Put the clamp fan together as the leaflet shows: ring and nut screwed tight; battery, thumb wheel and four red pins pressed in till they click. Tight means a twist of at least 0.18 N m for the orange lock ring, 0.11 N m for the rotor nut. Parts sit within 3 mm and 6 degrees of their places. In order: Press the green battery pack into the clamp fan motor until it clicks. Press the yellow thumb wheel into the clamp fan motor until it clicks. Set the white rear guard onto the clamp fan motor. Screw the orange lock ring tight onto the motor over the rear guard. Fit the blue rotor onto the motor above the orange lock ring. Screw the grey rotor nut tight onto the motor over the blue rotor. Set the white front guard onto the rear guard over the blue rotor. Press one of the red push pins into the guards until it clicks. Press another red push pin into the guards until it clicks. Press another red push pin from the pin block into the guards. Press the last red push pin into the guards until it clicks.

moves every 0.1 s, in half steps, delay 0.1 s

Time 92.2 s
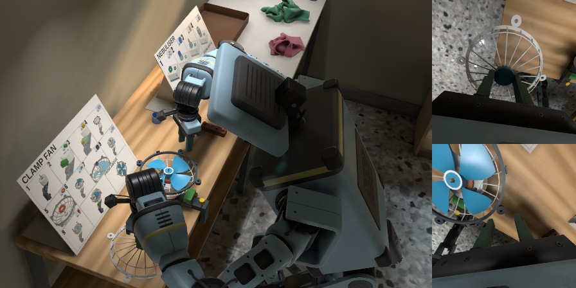C543 R501792561499600500448499585041e538748631 L476780449500600500535500594039e514748386

R544528598502468499500
R544528596502466499500
R544528596501466498500
R544528598501466498500
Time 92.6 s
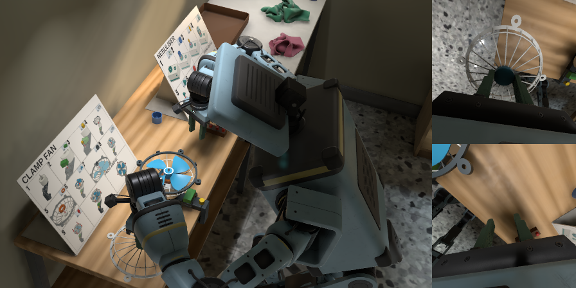C543 R511798582500600500428500570041e558753645 L476780449500600500535500594039e514748386

R544528598502466499500
R546528595502466499500
R546528595502466499500
R546528595501466498500
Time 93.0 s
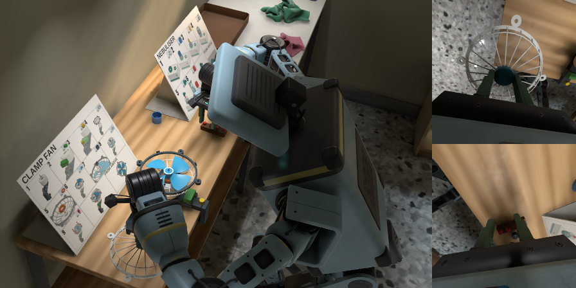C543 R520804603500600500413500549041e582756652 L476780449500600500535500594039e514748386

R543528592499468498500
R538528583500470500500
R527528559502476499500
R516528533502482499500
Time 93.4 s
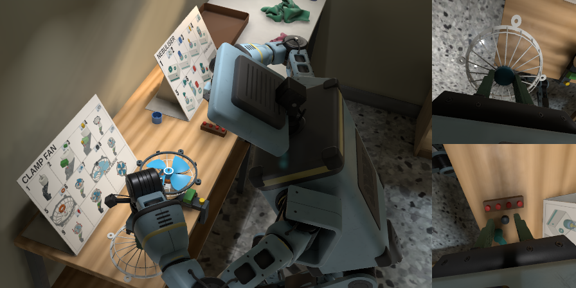C543 R529810622500600500404500528041e599755653 L476780450500600500535500594039e514748386

R506518513
hold
R501500502500500500500
hold
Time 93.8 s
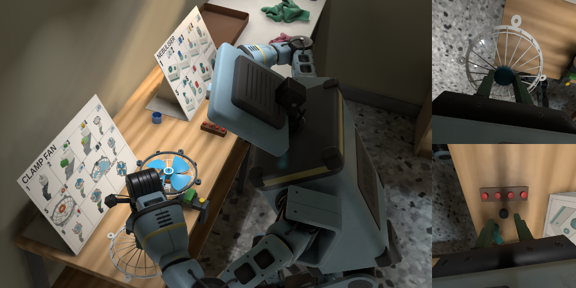C543 R530813624500600500403500523041e601755653 L476780449500600500535500594039e514748386

hold
R502514501e500512500 Le498508501
R503528503
R503534503
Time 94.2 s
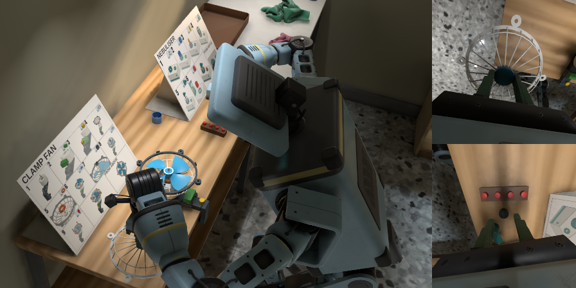C543 R531816625500600500403500523041e601757653 L476780449500600500535500594039e514749387

R501532502
R502532499
R500524500
R500514500
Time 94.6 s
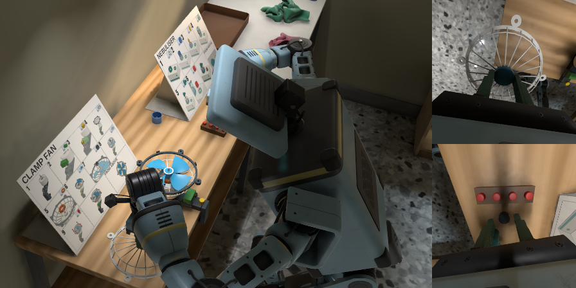C543 R531822625500600500403500523041e601758653 L476780449500600500535500594039e514749387

hold
hold
R500500500500500500460
hold
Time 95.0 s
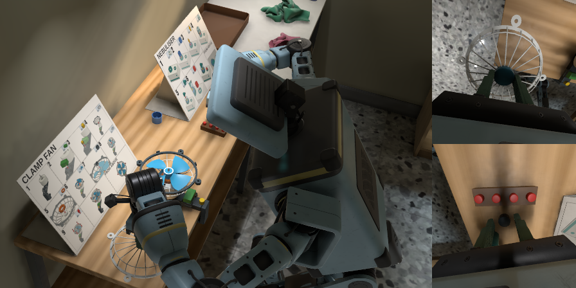C543 R531823625500600500403500523041e601758653 L476780449500600500535500594039e514749387

hold
hold
hold
hold
R500486500500496500500
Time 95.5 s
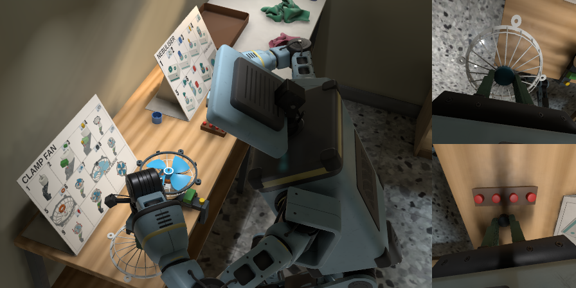C543 R531823625500600500403500523023e601758653 L476780449500600500535500594039e514749387

R499470498500490500500
R495462489500480500500
R489460476500472500500
R482462466499466498500
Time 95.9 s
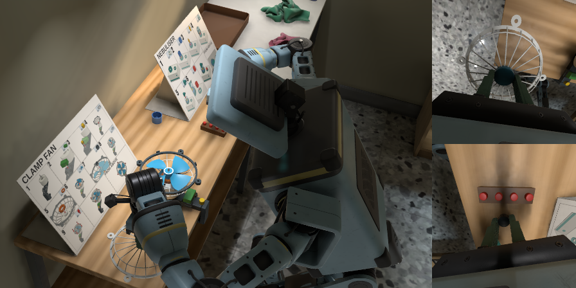C543 R530817623500600500401500512023e600757653 L476780449500600500535500594039e514749387

R478464458499464498500
R479468454500464500500
R478472450500464500500
R475476449500462500500
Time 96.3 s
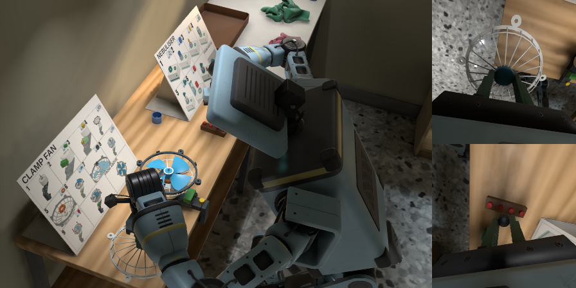C543 R526809614500600500401500485023e590758653 L476780449500600500535500594039e514749387

R475478447500462500500
R474480445498464501500e439496490
R474482445498464501500e441492490
R474482445500464500500
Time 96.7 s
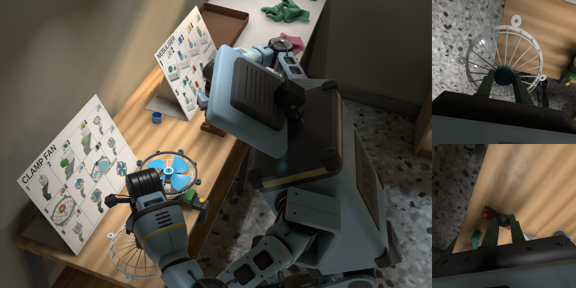C543 R520805603500600500409500458023e577758651 L476779449500600500535500594039e514749387

R477482446500464500500
R475482447500462500500
R474482445500462500500
R474480445498464501500
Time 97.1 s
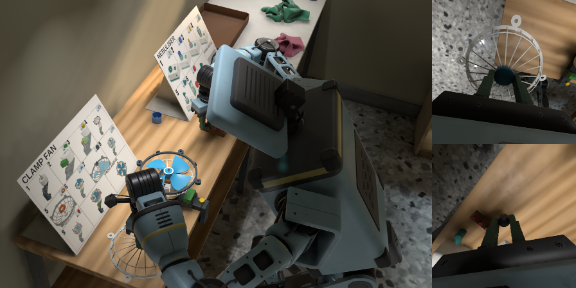C543 R515801591500600501425500434023e563757647 L476780449500600500535500594039e514749387

R474480445498464501500
R474482445500464500500
R474482445500464500500
R475482447500462500500
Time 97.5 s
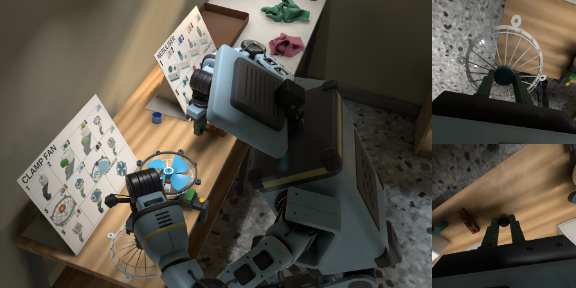C543 R509797579500600500445500416023e549756640 L476780449500600500535500594039e514749387

R475480447500462500500e448486463
R476480444500464500500e449482460
R476482444498464501500
R474484445498464501500
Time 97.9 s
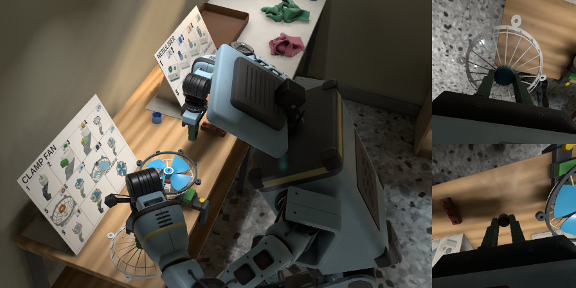C543 R504792567500600500471500404023e538754632 L476780449500600500535500594039e514748387

R474482445500464500500
R474484445500462500500e457480452
R474486445500462500500e465468456
R476488444500464500500e466472453
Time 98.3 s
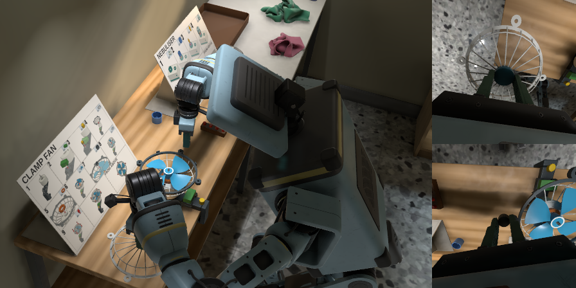C543 R498789555500600500499500400023e529750621 L476780449500600500535500594039e514748387

R476488444500464500500
R474490445500462500500
R474488445499462502500
R474490445499464502500
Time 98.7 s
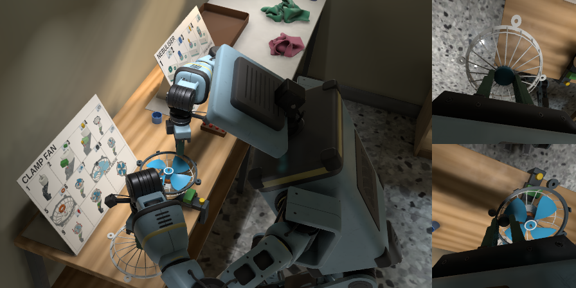C543 R493786543500600500527500404023e522747610 L476780449500600500535500594039e514748387

R475490447500464500500
R478492450500466500500
R481496455500468500500
R488506472500476500500
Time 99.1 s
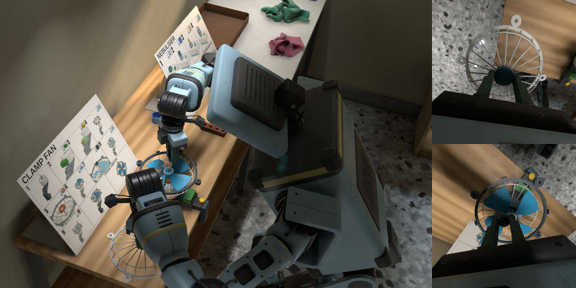C543 R487784532500600500551500414023e517747599 L476780449500600500535500594039e514748387

R495514489500484500500
R498512499498492501500
hold
R500500500500500500500
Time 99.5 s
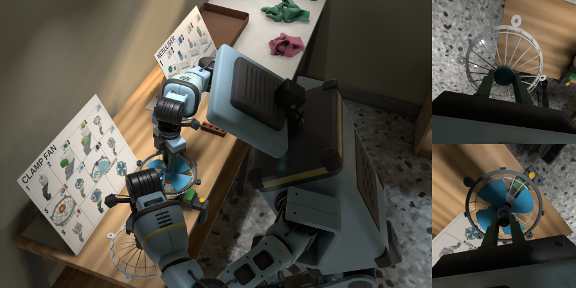C543 R486786530500600500560500420023e516748598 L476780450500600500535500594039e514749387

hold
R502502499
R502512499
R502520501e501502504
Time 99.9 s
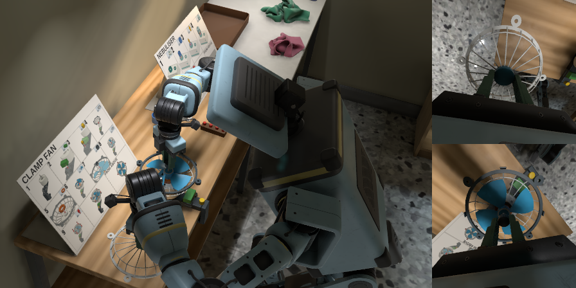C543 R486786529500600500560500420023e516749598 L476780449500600500535500594039e514748387

R501518502
R500514500
R500514500
R500512500500506500500
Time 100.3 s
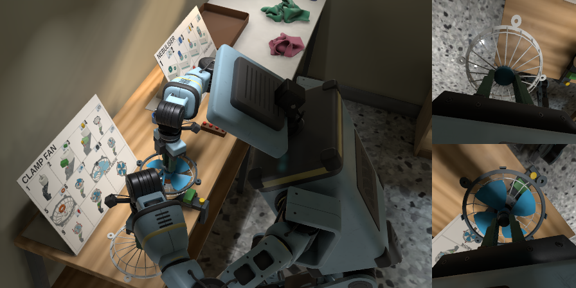C543 R486790530500600500560500420023e516749598 L476780449500600500535500594039e514749387

R502510499500544500500
R502506499500588500500
R502506499500608500500e499496498
R503506497500612500500
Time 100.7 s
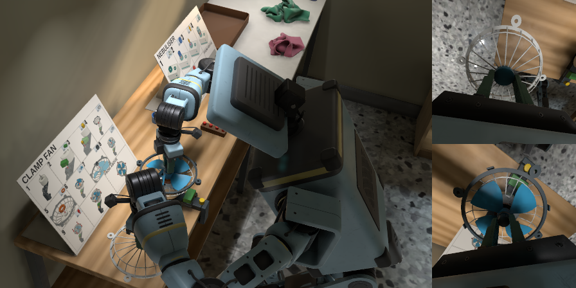C543 R486791530500600500521500402023e517749599 L476780449500600500535500594039e514749387

R501506498499612498500e499494498
R501506498499612498500
R501506498500612500500e499496498
R501506498500612500500
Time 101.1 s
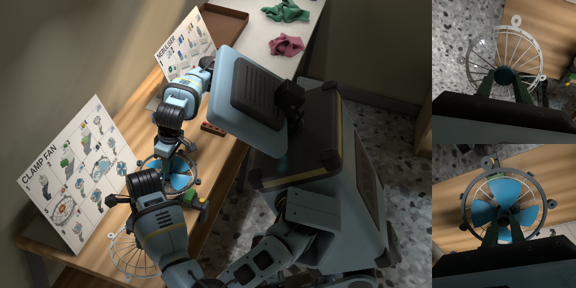C543 R486791530500600501442500419023e517748598 L476780450500600500535500594039e514749387

R501506498498612501500e503490503
R501506498498612501500
R499506498498614501500
R499506498500614500500e499494498
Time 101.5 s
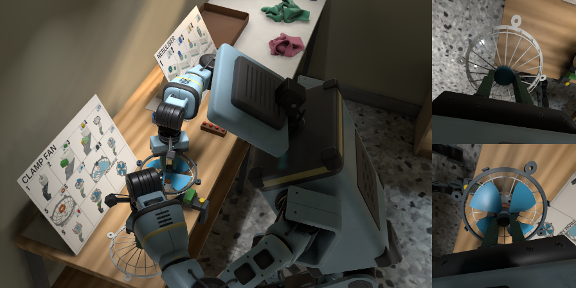C543 R486791530500600500401500488023e517746599 L476780450500600500535500594039e514748387

R499506498500612500500
R499506498498612501500e503488503
R499506498499614502500
R499506498501614502500
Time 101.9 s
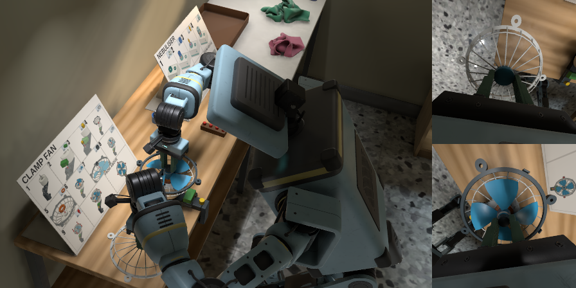C543 R486791530500600500425500566023e517743599 L476779450500600500535500594039e514748387

R499506498500612500500e500494500
R500506500500612500500
R500506500500612500500e502488501 Le499500498
R500506500500612500500
